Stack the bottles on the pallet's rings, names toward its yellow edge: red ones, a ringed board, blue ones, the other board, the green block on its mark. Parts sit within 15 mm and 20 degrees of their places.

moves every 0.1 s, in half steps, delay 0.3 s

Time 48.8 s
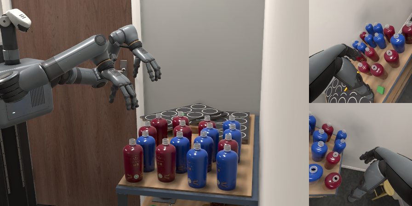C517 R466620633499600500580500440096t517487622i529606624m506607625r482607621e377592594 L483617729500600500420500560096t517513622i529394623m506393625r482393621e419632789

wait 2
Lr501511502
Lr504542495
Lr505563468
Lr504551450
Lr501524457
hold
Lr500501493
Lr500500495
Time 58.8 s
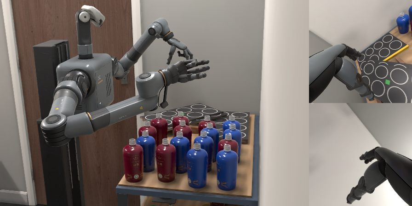C517 R542592619596496474524475594096t517487622i529606623m506607625r487540567e409625583 L527617806500600500402500520096t517513622i529394623m506393625r487460567e444632833

R487548418561534543500e472458500
R483552425553536540500e479460502
R478554431547536540500e484458502 Le496498501
R474556441542534540500e489456503
R470556454536532540500e494460503
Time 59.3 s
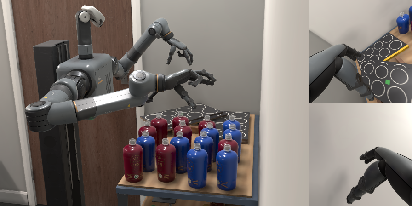C517 R538607596575558468565442548096t517487622i529606623m506607625r487540567e400612583 L527617806500600500402500520096t517513622i529394623m506393625r487460567e443632833

R467554468532530539500e497464503
R464552479530526538500e499460504
R464546488527522535500e501464504
R466538495522518532500e504470504
R469534503519516529500e506476503
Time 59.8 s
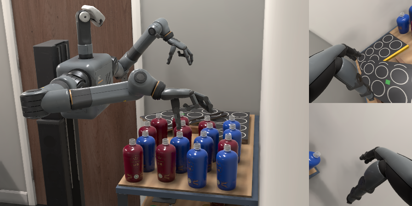C517 R528624584538590478592462505096t517487622i529606623m506607625r487540567e399601584 L527617806500600500402500520096t517513622i529394623m506393625r487460567e443632833

R472528506517514525500e506480503
R476522507513510521500e506482503
R479518507510508518500e506484503
R485512507509506514500e506486503
R489508506507504510500e501492501
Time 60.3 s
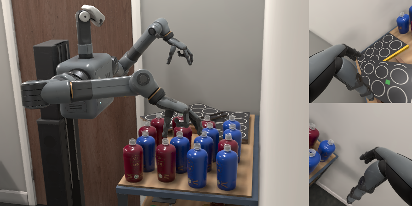C517 R519634584510599494598489484096t517487622i529606623m506607625r487540567e400595585 L527617806500600500402500520096t517513622i529394623m506393625r487460567e443632833

R494504503
hold
hold
L503502500t500499500m500501500
L511510500500496500500t500494502i499506501m500506500
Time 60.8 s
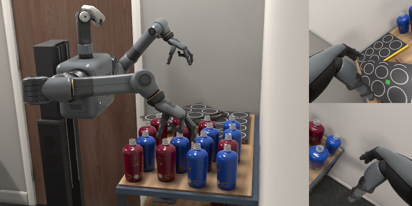C517 R515637586500600500598500480096t517487622i529606623m506607625r487540567e400593585 L527617806500600500402500520096t517513622i529394623m506393625r487460567e443632833

L524520498500490500500t500489502i499511501m500512500
R500500500 L548538496500480500500t500486501i499511501m500512500
L571556496500470500500t500489500i499512500m500512500
L583568494500464500500t500491499i499512500m500512500
L593574493501462499500t500489500i499511500m500512500
L596574493500462497500t500486500i499511500m500512500
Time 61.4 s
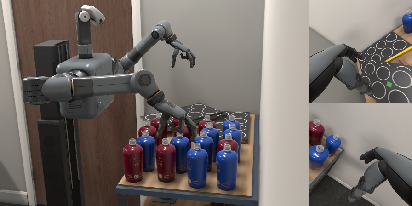C517 R515637586500600500598500480096t517487622i529606623m506607625r487540567e400593585 L535624805500600500400500509078t517500624i528406625m506405625r487460567e445629833

L596574493500460497500t500487500i499512500m500512500
L595574494500460497500t500490500i499512500m500512500e571460488
L592572497500462497500t500491500i499513500m500512500e579496476
L593574499500460497500t500491500i499506500m500505500e593540459
L595574494501460496500t500491500i499506500m500505500
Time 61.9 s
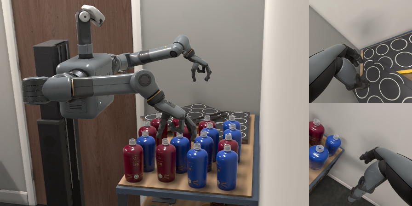C517 R515637586500600500598500480096t517487622i529606623m506607625r487540567e400593585 L561644803499600500404499473041t517483624i526425625m506424625r487460567e459617832

L593580490501464496500t500498499i500504499m500503499r500500499
L585584490501466499500t501489497i499509498m500509498r500500498
L564592492501474499500t500498500i500501500m500502500r500499500
L542594494500484497500t500492498i500503499m500503499r500500499
L521576498500490497500t499504501i500496501m500497501r500500501
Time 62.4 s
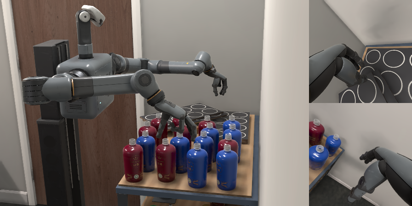C517 R515637586500600500598500480096t517487622i529606623m506607625r487540567e400593585 L586665802500600500420499441020t517472623i525437624m506435624r487460567e483630817

L507552501t499503501m500498501
L501524501
L499508499
hold
hold
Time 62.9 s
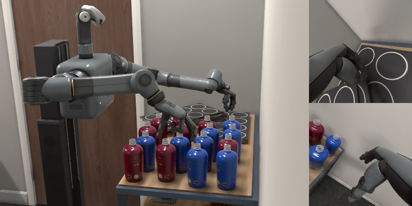C517 R515637586500600500598500480096t517487622i529606623m506607625r487540567e400593585 L594684801500600500427500431017t517470623i525436625m506436625r487460567e488638809

hold
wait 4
L500510500
L500522500
L500532500e503504497
L499532501
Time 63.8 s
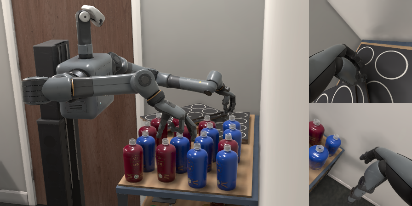C517 R515637586500600500598500480096t517487622i529606623m506607625r487540567e400593585 L594685801500600500427500432018t516471623i525436625m506436625r487460567e488638809

L489520506500498500500
L478512514500496500500
L472506523500492500500
L468506530501490501500
L467506534501488501500
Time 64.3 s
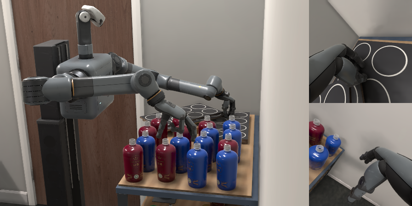C517 R515637586500600500598500480096t517487622i529606623m506607625r487540567e400593585 L593691801500600500428500431017t517470623i525436625m506436625r487460567e486639810

L467506537500486500500t497503501
R500498503 L465506539500486503500
L465506539500488503500t496504501
L467506537501488501500
R499500501 L467506534501486501500m500502499
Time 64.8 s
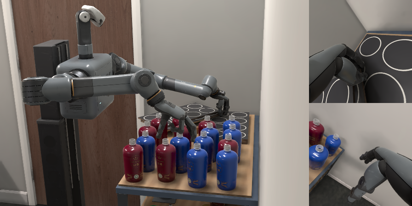C517 R515637586500600500598500480096t517487622i529606623m506607625r487540567e400593585 L586691809501600500436501424017t519469623i525436625m506435625r487460567e480639815

L468506533500486503500t495504500
L468506533500486503500
R500498500 L469506532501488501500t495503500m500502499
L475506526500492500500t495503500
L483506517501494501500
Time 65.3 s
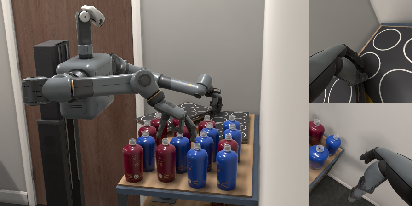C517 R515637586500600500598500480096t517487622i529606623m506607625r487540567e400593585 L578691818501600500446500416018t518470624i525436625m506435625r487460567e474638820

hold
Lt496501500
hold
Lm500500501
Lt499500500
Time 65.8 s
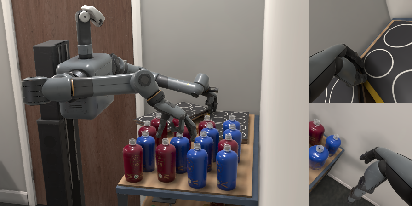C517 R515637586500600500598500480096t517487622i529606623m506607625r487540567e400593585 L574691823501600500451500413019t516472624i525436625m506436624r487460567e472637821

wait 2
L507506496500502500500t501500500
L518506490500506500500t501499500
L518506493500504500500t502499500e515498493
L507506501500498500500t503499500
L496506513500494500500
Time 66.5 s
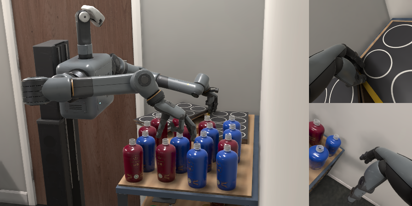C517 R515636586500600500598499480096t517487622i529606623m506607625r487540567e401593585 L575691822501600500449500414019t514471623i525436625m506436625r487460567e473638820

L486506523500490500500t504499500
L486506520t502498500
L493506510501496501500
hold
Lt499498500
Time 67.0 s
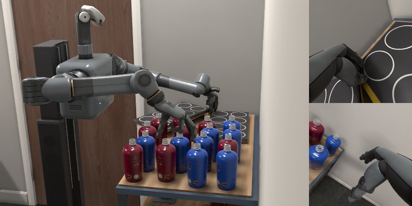C517 R515637586500600500598500480096t517487622i529606623m506607625r487540567e400593585 L575691824501600500453500412019t518472624i525436625m506436625r487460567e473637821

hold
L503506497500502500500
L510506490500506500500
L515506481500508500500t499499500
L521506476500510500500
L511506486t500501500
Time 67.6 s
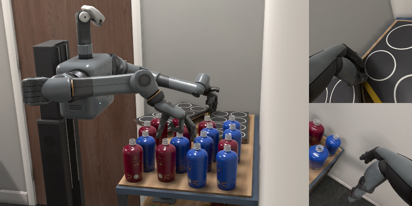C517 R515636586500600500598500480096t517487622i529606623m506607625r487540567e400593585 L575691824501600500453500412017t517470624i525436625m506436625r487460567e473637821

L493504504500496500500t501502500
L483504517500492500500t501503500
L482504521500492500500m500499499
L486504517501494501500t500502500
L494504509t500502500m500499500
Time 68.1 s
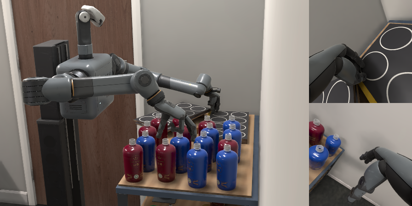C517 R515637586500600500598500480096t517487622i529606623m506607625r487540567e400593585 L577691822501600500451500413016t517469623i525436625m506437625r487460567e474637820

L499504504499498501500
L499504501
Lt499500501
L504504493501504501500
L514504483501508501500
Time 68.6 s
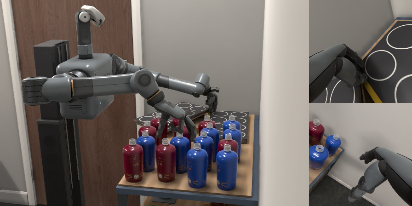C517 R515637586500600500598500480096t517487622i529606623m506607625r487540567e400593585 L575692825501600500454500411019t517471623i525436625m506435625r487460567e473637821

L514506483500506500500
L508506491
L497506503500498500500
L486506514500494500500
L486506517500494500500t501502500
